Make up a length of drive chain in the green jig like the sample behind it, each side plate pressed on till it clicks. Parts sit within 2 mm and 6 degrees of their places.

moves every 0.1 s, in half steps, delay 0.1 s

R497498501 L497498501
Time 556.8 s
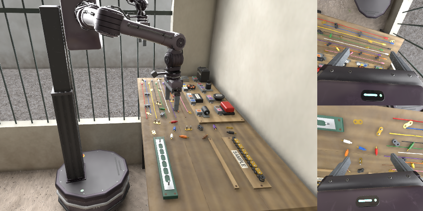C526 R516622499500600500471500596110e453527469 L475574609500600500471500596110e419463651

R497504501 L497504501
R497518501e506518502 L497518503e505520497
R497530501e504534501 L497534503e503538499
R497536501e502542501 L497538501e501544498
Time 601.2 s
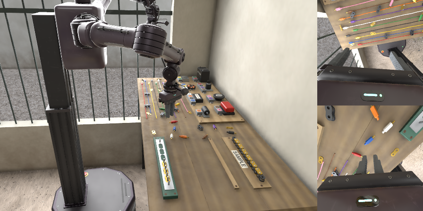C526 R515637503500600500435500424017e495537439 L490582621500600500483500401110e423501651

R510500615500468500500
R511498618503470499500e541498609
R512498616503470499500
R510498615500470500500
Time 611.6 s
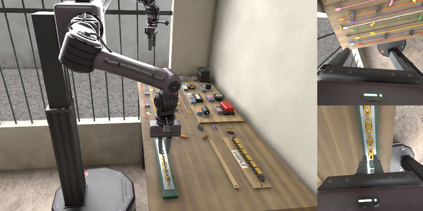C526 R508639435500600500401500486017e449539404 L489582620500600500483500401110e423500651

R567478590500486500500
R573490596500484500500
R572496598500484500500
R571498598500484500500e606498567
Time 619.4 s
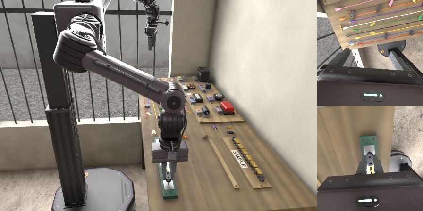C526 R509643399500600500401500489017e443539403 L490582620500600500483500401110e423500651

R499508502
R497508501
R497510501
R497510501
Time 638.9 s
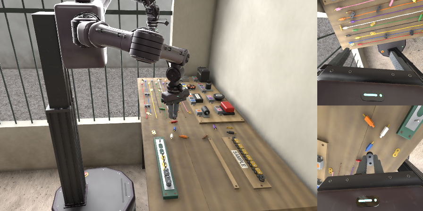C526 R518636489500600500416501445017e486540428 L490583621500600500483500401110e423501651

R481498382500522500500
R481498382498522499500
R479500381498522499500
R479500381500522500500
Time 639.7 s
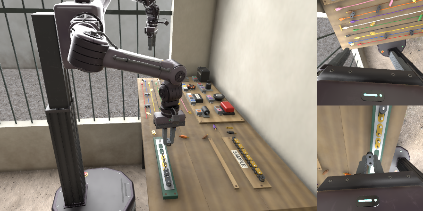C526 R509636434500600500403500477017e447539404 L490582620500600500483500401110e423501651

R486508428500514500500
R491512444498510499500
R492516461498508499500
R494516479500506500500
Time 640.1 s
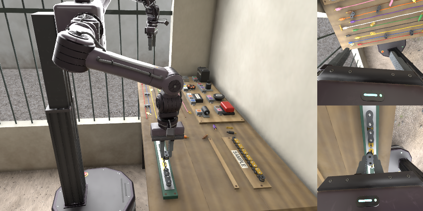C526 R508638421500600500401500486017e442539403 L490582620500600500483500401110e423501651

R498514493500504500500
hold
hold
hold
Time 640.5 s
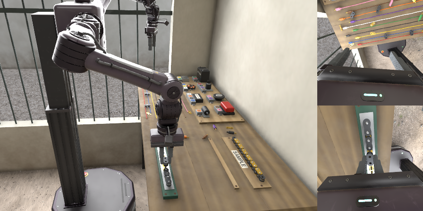C526 R507642417500600500401500489017e443539403 L490582620500600500483500401110e423501651

hold
R497498501
hold
R496498505
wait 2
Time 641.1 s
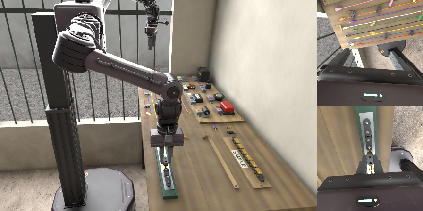C526 R507642418500600500401500489017e442539403 L490582620500600500483500401110e423501651

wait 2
R497500501
R497504501
R497508501
R497508501
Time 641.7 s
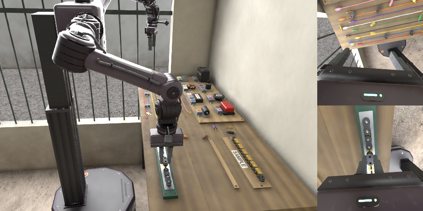C526 R507642418500600500401500489017e443539403 L490582620500600500483500401110e423501651

R497508501
R497510501
R497510501
R497508501
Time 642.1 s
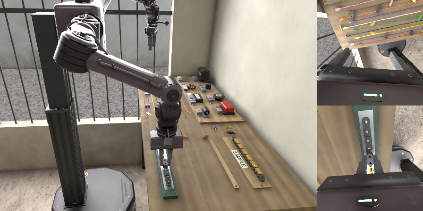C526 R507645418500600500401500489017e444539403 L490582620500600500483500401110e423501651

R497508501
R497508501
R497504501
hold
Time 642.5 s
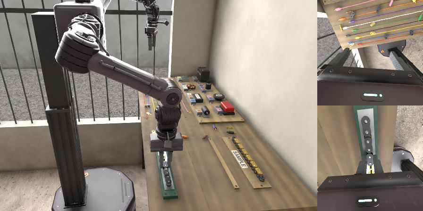C526 R507647418500600500401500489017e445540403 L490582620500600500483500401110e423501651

hold
R497498501500500500510
R497498501500500500508
hold
hold
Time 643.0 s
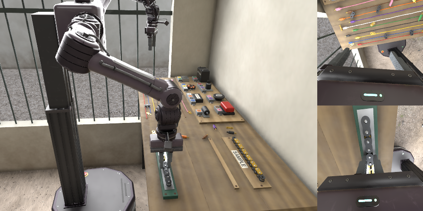C526 R507647418500600500401500489023e445540403 L490582620500600500483500401110e423501651

hold
hold
R499488502
R499464504500496500500
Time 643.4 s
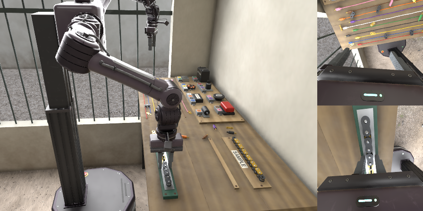C526 R507647418500600500401500489025e445540403 L490582620500600500483500401110e423501651

R494450523500488500500
R488454566500474500500
R483466600500462500500
R481482618500458500500
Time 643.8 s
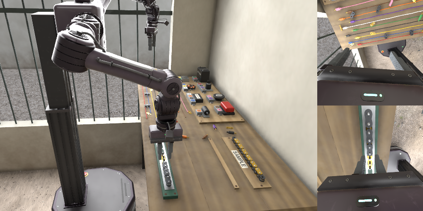C526 R505638427500600500403500475025e443539403 L489582620500600500483500401110e423501651

R481494625500458500503
R481498626500456500500
R479500626500456500500e578500524 Le504500499
R479500624500456500500
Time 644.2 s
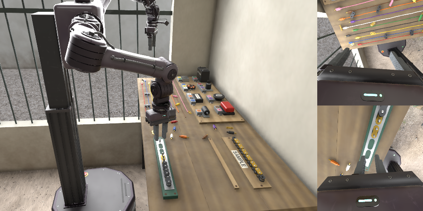C526 R501637455500600500417500444025e456540407 L490582621500600500483500401110e423501651

R480496622500456500500
R476500623502458501500
R479498624502458501500e605502576
R479498624500456500500
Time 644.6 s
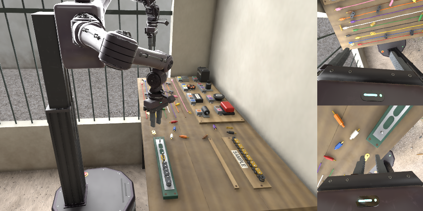C526 R497637479500600500437500423028e472541415 L490583621500600500483500401110e423501651

R481498625500456500500
R479500626502456501500e587504618
R478500623502456501500e576488625
R478498623500456500500e563490633
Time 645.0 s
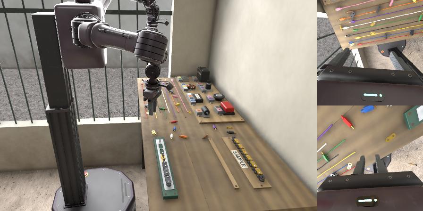C526 R493637506500600500466499406028e494541438 L490583621500600500483500401110e423501651

R481498620501458498500e544502627
R481500614502460501500e528504619
R483502602502464501500
R484506585502468501500
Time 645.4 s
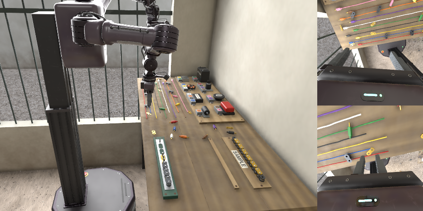C526 R489637533500600499498499400028e504540467 L490583621500600500483500401110e423500651

R488510568503474499500
R490518549503480499500
R494520532500484500500
R497518516500490500500
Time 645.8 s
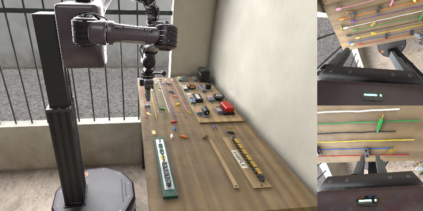C526 R486640550500600500520500402028e504543486 L490583621500600500483500401110e423500651

R497512503
R499506497
hold
hold
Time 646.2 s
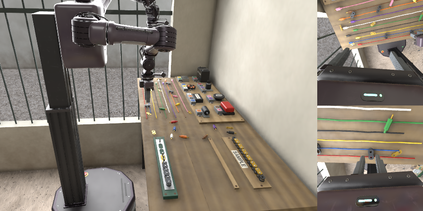C526 R486643551500600500523500403028e504544487 L490583621500600500483500401110e423500651

hold
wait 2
R497498495
hold
hold
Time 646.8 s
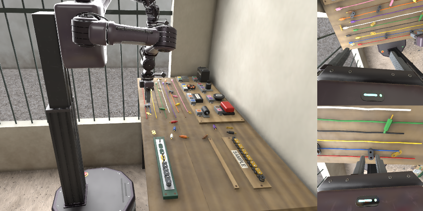C526 R486643551500600500523500403028e504544486 L490583621500600500483500401110e423500651

hold
R499512497
R497524495
R497530495
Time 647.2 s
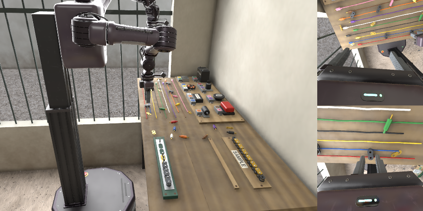C526 R486644551500600500523500403028e504545486 L490583621500600500483500401110e423500651

R499530497
R496524499
R498516499
R499508497
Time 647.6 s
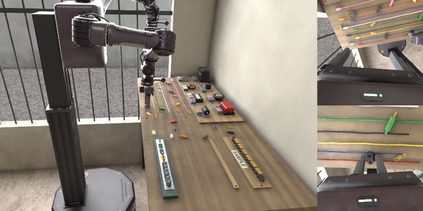C526 R485650551500600500523500403028e503548487 L490583621500600500483500401110e423500651

hold
hold
R499498497500500500472
hold
hold
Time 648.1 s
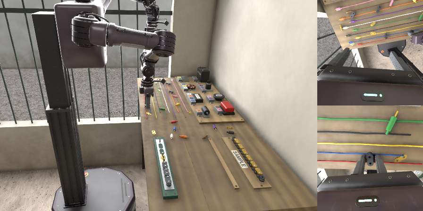C526 R485651551500600500523500403028e503549487 L490583621500600500483500401110e423500651

hold
hold
hold
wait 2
R497476497
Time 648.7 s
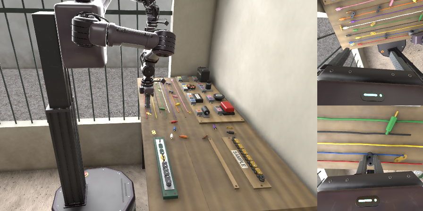C526 R486651551500600500523500403016e503549487 L490583621500600500483500401110e423500651

R498452493501502498500
R503436467500516500500
R508434437500532500500
R514454408500542500500e501474403
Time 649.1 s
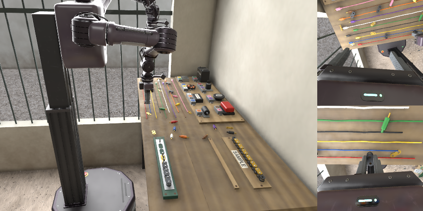C526 R486643548500600500518500402016e504545483 L490583621500600500483500401110e423500651

R515478387500544500500e490484385
R515492379500544500500e478490377
R517500379500544500500e466492377
R517500381499544502500e453492383
